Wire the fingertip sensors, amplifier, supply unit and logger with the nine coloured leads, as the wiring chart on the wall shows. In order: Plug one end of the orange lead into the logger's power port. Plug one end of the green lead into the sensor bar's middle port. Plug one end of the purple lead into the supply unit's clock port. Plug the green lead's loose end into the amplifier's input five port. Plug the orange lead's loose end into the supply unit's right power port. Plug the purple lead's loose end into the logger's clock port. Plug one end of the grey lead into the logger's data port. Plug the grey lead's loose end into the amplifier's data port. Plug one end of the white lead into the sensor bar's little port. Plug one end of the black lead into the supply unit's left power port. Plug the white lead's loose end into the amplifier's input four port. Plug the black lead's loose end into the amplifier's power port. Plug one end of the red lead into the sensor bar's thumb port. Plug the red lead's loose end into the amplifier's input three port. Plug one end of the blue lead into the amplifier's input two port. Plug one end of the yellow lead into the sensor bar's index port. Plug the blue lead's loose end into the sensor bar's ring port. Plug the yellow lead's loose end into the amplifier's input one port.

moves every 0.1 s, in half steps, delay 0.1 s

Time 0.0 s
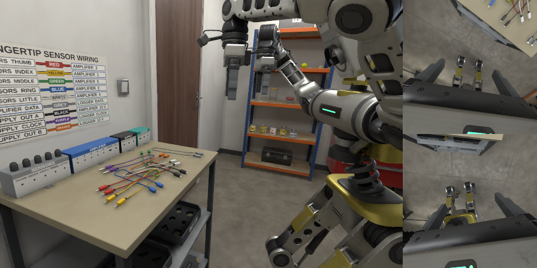C516 R558516452500600500505500600110e595478512 L520517390500600500505500600110e561474331

hold
B504500497
B514500489
B528499479
B541499469
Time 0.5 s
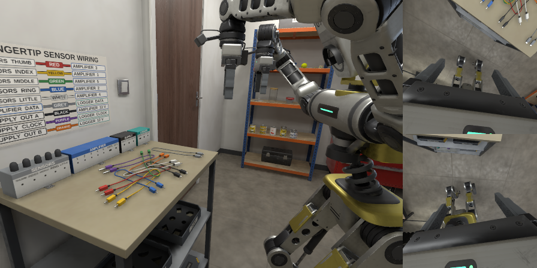C516 R556516453500600500507500600110e594478512 L517516392500600500508500600110e558474332

L495502503 B551498460
B558498454
R500500502 B562497452
B562497452
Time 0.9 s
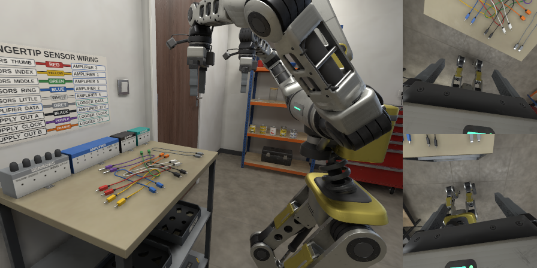C516 R540516464500600500520500598110e586478518 L493516408500600500519500598110e530474343

B559498454
B552498459
B542498466
B531499476
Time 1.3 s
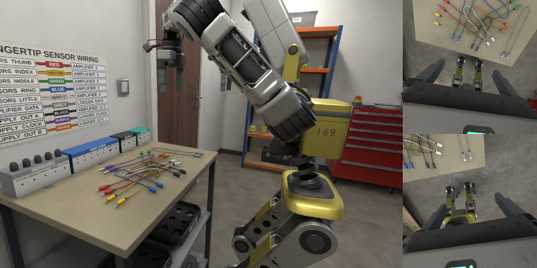C516 R525516478500600500532500595110e577478526 L471517429500600500532500595110e498474360

B517500486
L501498496 B505500494
L503498496 B499500492
B499500484
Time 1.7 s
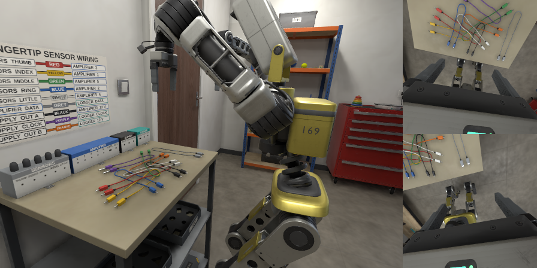C516 R521516483500600500536500593110e574478529 L465516435500600500536500593110e487474368

B500500472
B500500462
B500500454
R502500500 B500500446
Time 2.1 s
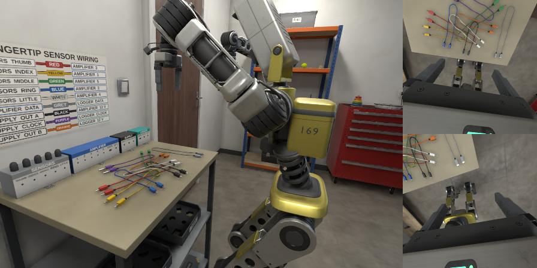C516 R528516487500600500544500590110e583478528 L468517445500600500544500590110e484474374

L500500502 B500500439
B500500432
B500500427
L502500500 B500500423
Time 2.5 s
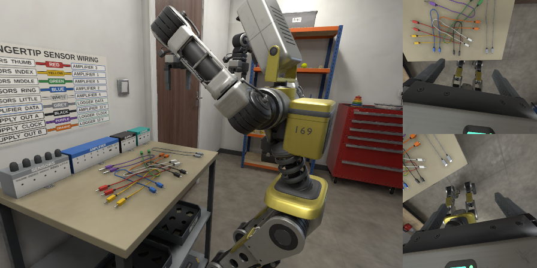C516 R543516494500600500560500580110e603478525 L476516464500600500560500580110e478474391

B499500420
R502500500 B499500418
B499500418
B500501419
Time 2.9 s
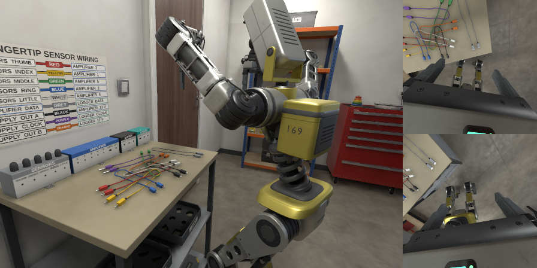C516 R563516499500600500578500563110e629478514 L491516486500600500578500563110e476474414

B500501421
B499500424
B499499428
R500500500 B500500434
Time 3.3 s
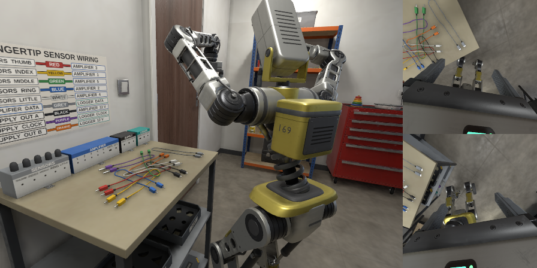C516 R583516499500600500590500543110e651478498 L510517503500600500590500543110e478474436

B500500441
B500500448
B499500456
R500500500 L500500500 B499500465
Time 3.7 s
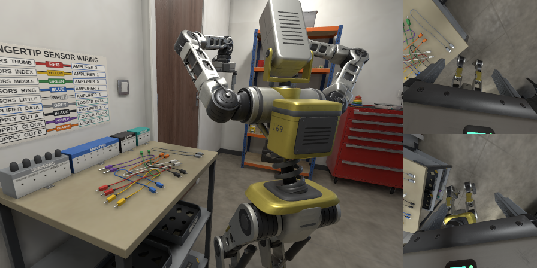C516 R597516496500600500596500527110e665478483 L526516512500600500596500527110e484474453

B500500475
L498500500 B500500485
R498500502 L496500499 B500500494
hold
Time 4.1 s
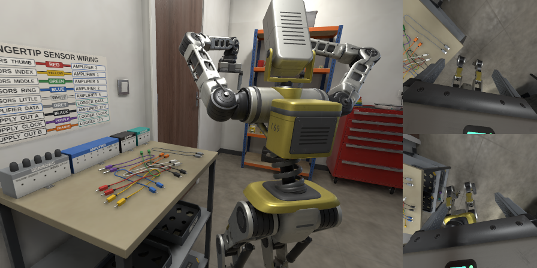C516 R603517494500600500598500521110e670478475 L533517515500600500598500521110e487474460

hold
hold
hold
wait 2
L502502500500498498500
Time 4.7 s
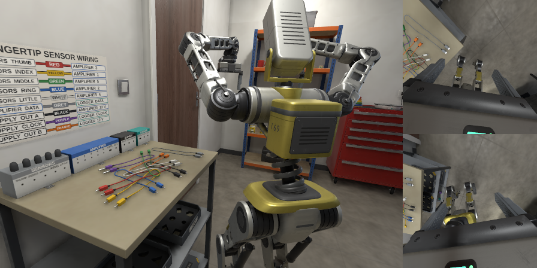C516 R602516494500600500598500521110e670478475 L532516515500600500598500521110e487474460

L508502501501498494500
L512504502502496488500
L516506503503492484500
L520506503501490480500
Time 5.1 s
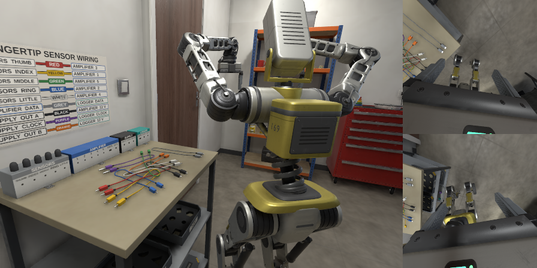C516 R602516494500600500598500521110e670478475 L534517515506600501597494524110e486474460

L526504504502488474500
L529502507501486470500e477512494
L532500505501484466500e475512492
L536496506500480462500e469518491
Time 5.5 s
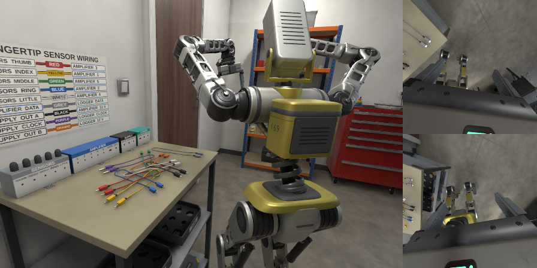C516 R602516494500600500598500521110e670478475 L540518516525597504591475532110e481477459

L538490506499476457500e465522492
L537482508495472453500e461524490
L535474508494470448500e459526487
L533466509491468444500
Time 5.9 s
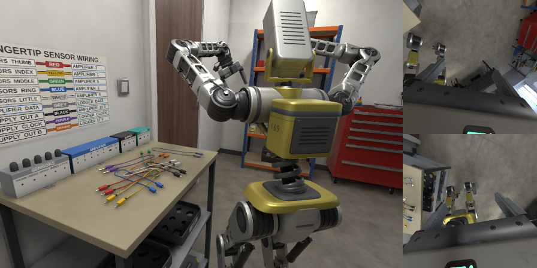C516 R602516494500600500598500521110e670478475 L548515518554584510571449549110e474481458

L526456512487464441500
L518448515484462439500
L507440517482460434500
L495434521477458431500
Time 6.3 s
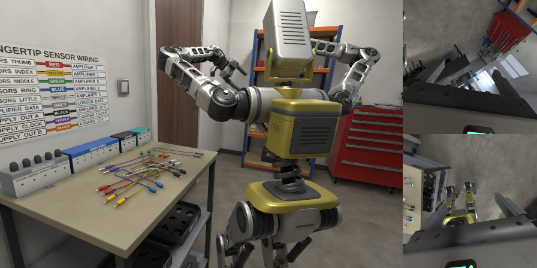C516 R602516494500600500598500521110e670478475 L553505521581555521528433569110e465488454

L477430527473456429500
L461428530469454426500
L442430531468454422500
L422438532464454419500
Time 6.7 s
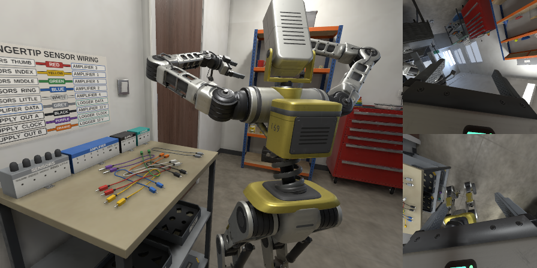C516 R602516494500600500598500521110e670478475 L547490526589515543469450581110e456497448

L402448533463454417500
L386460530461454417500
L370478526461454415500
L359494518461452415500
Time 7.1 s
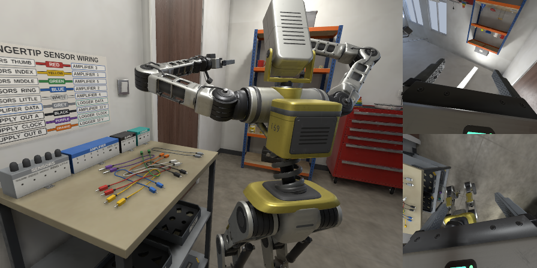C516 R602516494500600500598500521110e670478475 L525480533567482572428506569110e448506437

L348516510461452413500
L344536497463450413500
L341558482463448415500
L346574465467448418500
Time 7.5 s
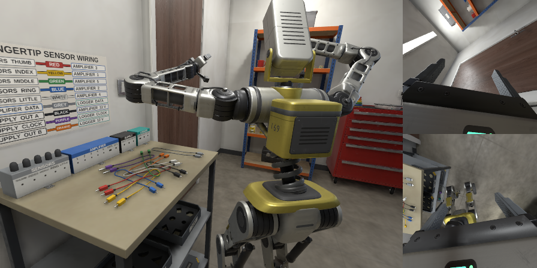C516 R602516494500600500598500521110e670478475 L492485534521477595435569531110e443515424

L352592448469444418500
L361604429470440422500
L377612411471438427500
L392616393474436433500
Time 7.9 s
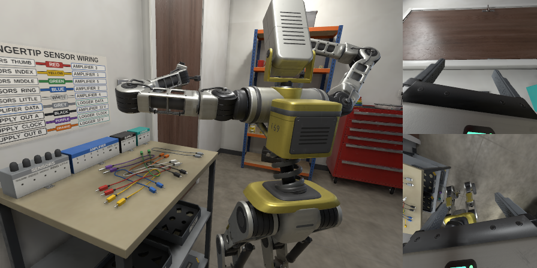C516 R602516494500600500598500521110e670478475 L461505521472502596482598493110e442522409

L404604377477434442500
L410566368487432455500
L410512364499428469500
L413478360508426475500e513498458
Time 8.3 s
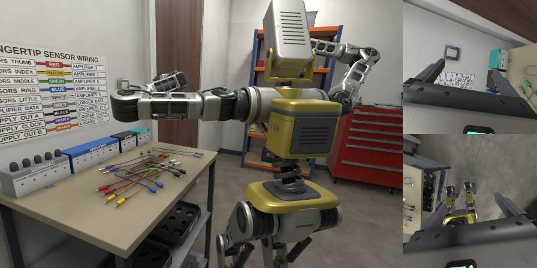C516 R602516494500600500598500521110e670478475 L441523494437530572528595485110e445525393

Re502498500 L424474358511426471500e515494460
L439498361512428461500e514494464
Re500502500 L462538386515434444500e513494472
L483572428517444434500e507492481
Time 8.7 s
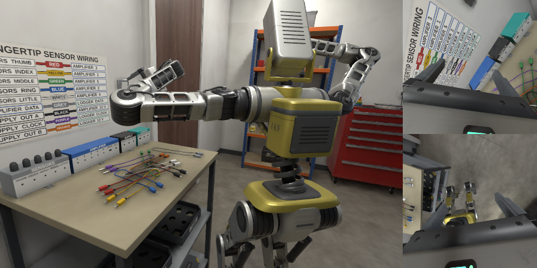C516 R602516494500600500598500521110e670478475 L428521468418542539549587509110e449525384

Re500500500 L498586459515452432500e506490489
L511584469514456435500e508492491
L519572471513454441500e506494489
L523560471513454445500e508488491
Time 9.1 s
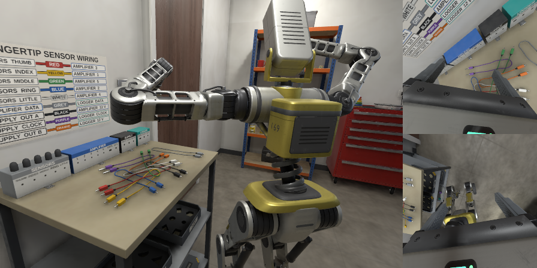C516 R602517494500600500598500521110e670478475 L427539455440578516575548545110e451524380

L525550474510454449500e505490493
L526540476505456454500e506488491
L528532478504458460500
L528526480502462464500
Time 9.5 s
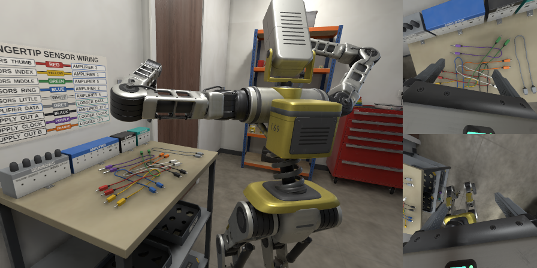C516 R602517494500600500598500521110e670478475 L433550449468595506567518572110e452521378

L525518484501464468500
L521516485500468474500
L518512487500472478500e505488493
L516506490499478482500
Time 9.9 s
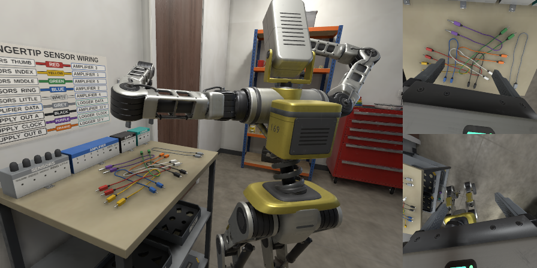C516 R602516494500600500598500521110e670479475 L438554446489599502549504587110e453521377

L513504494498482486500
L509504495500486488500
L507502497499490492500
hold
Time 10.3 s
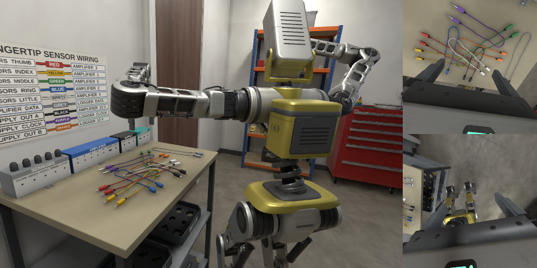C516 R602516494500600500598500521110e670478475 L440555444499600500537500593110e453519376

hold
L500500498500500500500
hold
L500500500
L497504506
